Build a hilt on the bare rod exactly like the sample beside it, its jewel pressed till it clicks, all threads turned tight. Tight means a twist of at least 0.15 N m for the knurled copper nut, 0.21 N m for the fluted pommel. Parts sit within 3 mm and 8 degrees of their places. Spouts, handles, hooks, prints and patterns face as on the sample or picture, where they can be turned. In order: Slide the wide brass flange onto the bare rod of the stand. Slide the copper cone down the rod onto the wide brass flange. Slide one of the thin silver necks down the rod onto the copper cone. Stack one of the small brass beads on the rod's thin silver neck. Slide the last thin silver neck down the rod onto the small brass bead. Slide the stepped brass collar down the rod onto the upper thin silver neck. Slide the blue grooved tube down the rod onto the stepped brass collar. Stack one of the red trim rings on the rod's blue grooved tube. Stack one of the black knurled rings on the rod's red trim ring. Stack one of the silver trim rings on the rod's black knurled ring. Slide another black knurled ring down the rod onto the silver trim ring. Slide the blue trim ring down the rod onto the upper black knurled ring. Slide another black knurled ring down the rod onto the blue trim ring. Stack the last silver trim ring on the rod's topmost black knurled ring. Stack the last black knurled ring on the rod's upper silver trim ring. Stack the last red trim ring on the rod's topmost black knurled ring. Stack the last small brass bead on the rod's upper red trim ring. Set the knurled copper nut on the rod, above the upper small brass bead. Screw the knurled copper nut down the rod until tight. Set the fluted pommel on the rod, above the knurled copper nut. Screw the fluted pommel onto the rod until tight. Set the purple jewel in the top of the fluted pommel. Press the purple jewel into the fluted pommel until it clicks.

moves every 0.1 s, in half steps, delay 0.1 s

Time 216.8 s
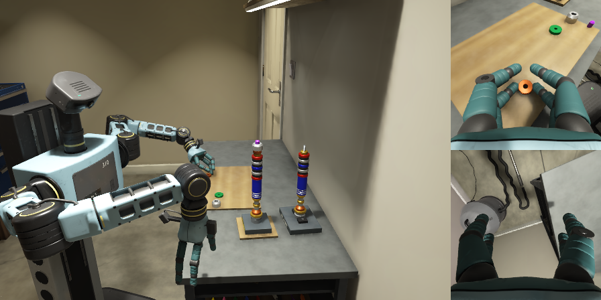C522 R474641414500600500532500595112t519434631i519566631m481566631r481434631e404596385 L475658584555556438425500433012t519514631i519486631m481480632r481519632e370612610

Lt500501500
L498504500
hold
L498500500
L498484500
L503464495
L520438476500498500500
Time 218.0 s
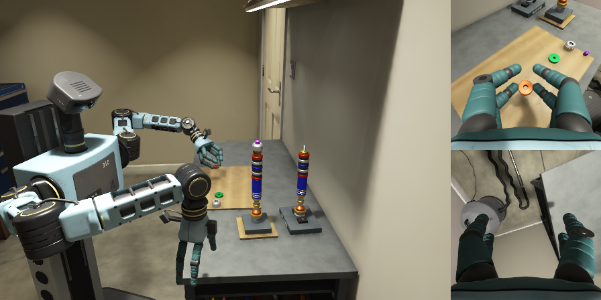C522 R475641414500600500532500595112t519434631i519566631m481566631r481434631e404596385 L486642573557557441428500431016t519518630i519486629m481480631r481520630e377605612

L580420406498490498500
L580420406498490498500
L580420406498490498500
L582420406497490496500e619500497
L582420404499490496500
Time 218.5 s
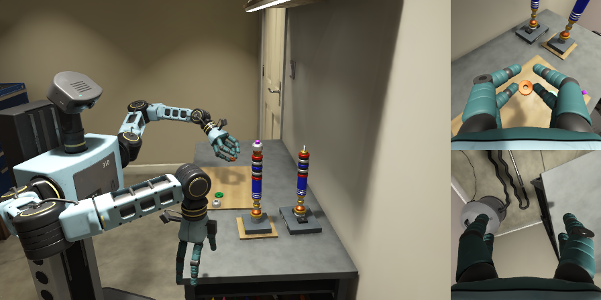C522 R475641414500600500532500595112t519434631i519566631m481566631r481434631e404596385 L503626554560557445433499426016t519518630i519486629m481480631r481520630e397597614

L582420404499490496500
L582420408497490496500
L584420416495486497500e690642423
L586420417496484499500e684616387
L585418411498486498500
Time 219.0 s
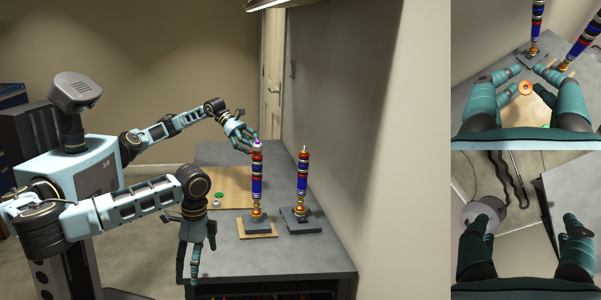C522 R475641414500600500532500595112t519434631i519566631m481566631r481434631e404596385 L521611535564556448437499422016t519518630i519485629m481480631r481520630e430613608

L582416404502488498500
L579416400502488498500
L579418402502488498500
L579422402502488498500
L583432401501490496500
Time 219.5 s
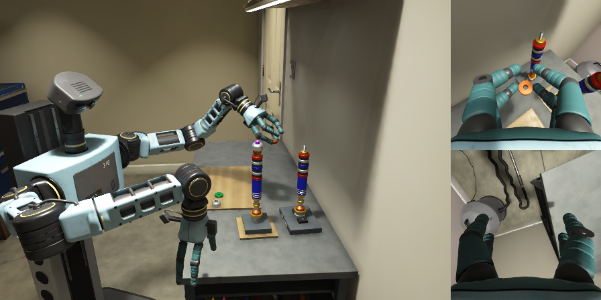C522 R475641414500600500532500595112t519434631i519566631m481566631r481434631e404596385 L539594516568557453444498417016t519518630i519485629m481480631r481520630e458617581

L585446399501490496500
L587464399501490496500
L584480403501488496500
L566492422
L548498446501492496500
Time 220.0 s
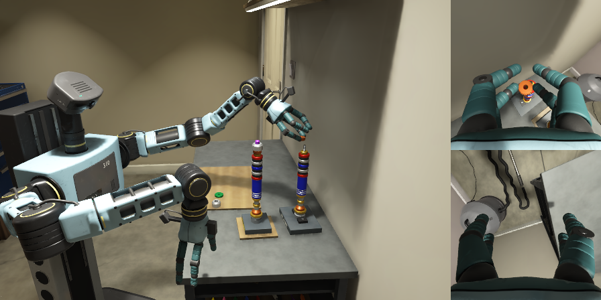C522 R475641413500600500532500595112t519434631i519566631m481566631r481434631e404596385 L558586495571557457449498414016t519518630i519485629m481480631r481520630e466602553

L526500472
hold
hold
hold
hold
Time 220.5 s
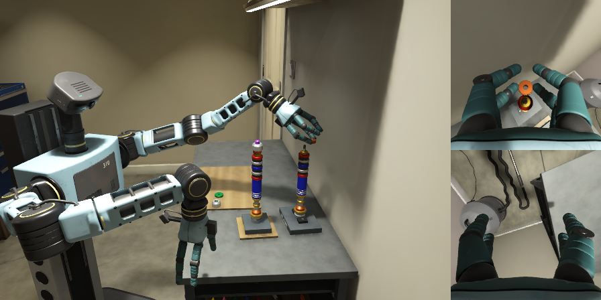C522 R475641414500600500532500595112t519434631i519566631m481566631r481434631e404596385 L563586490572556459452499413016t519518630i519485629m481480631r481520630e465596542

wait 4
L489500506
L479500509502500500500
L474504514
L472506517
L478510512
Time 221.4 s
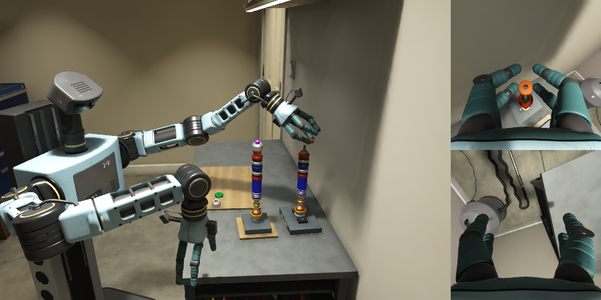C522 R475641413500600500532500595112t519434631i519566631m481566631r481434631e404596385 L561586491573556460452500412016t519518630i519485629m481480631r481520630e466598545

L485510507
L492512503
L496512503
L496516503
L496518501
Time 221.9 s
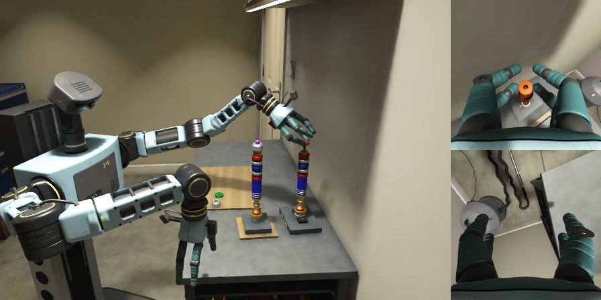C522 R475641413500600500532500595112t519434631i519566631m481566631r481434631e404596385 L558589493573556460452500412016t519518630i519485629m481480631r481520630e466602550

L496518501
L498516500
hold
hold
hold
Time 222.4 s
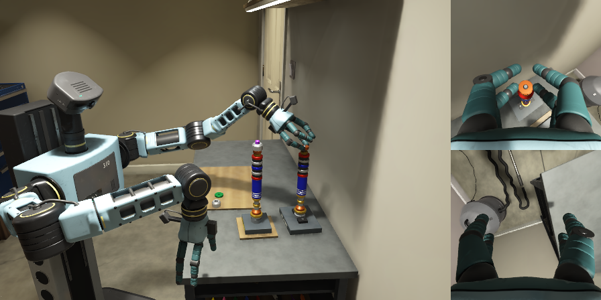C522 R475641414500600500532500595112t519434631i519566631m481566631r481434631e404596385 L558592492573556460452500412016t519518630i519485629m481480631r481520630e467605551

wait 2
Lt500501500i500499500m500504499r500497499
Lt500504501i500494501m500499500r500501500
Lt500507501i500489502m500495500r500506501
Lt500507501i500489502m500494501r500506501
Lm500494500r500506500
Li500496500m500497500r500503500
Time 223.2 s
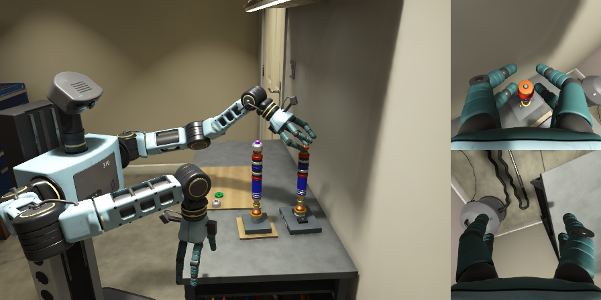C522 R475641414500600500532500595112t519434631i519566631m481566631r481434631e404596385 L558593493573556460452500412031t519524631i519477631m481477631r481524631e467605551

Lt500501500
hold
hold
L496486501
L496470501
L496458501
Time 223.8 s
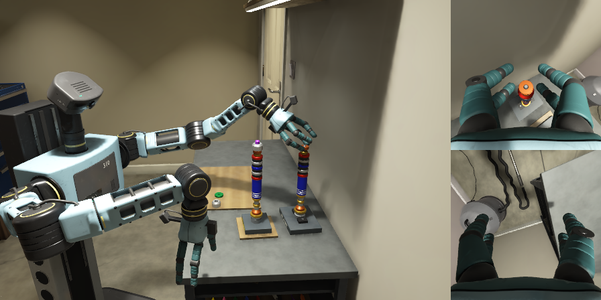C522 R475641414500600500532500595112t519434631i519566631m481566631r481434631e404596385 L558592493573556460452500412037t519526631i519473631m481474631r481526631e467605551

L496456501
L496468501
hold
L498494500
hold
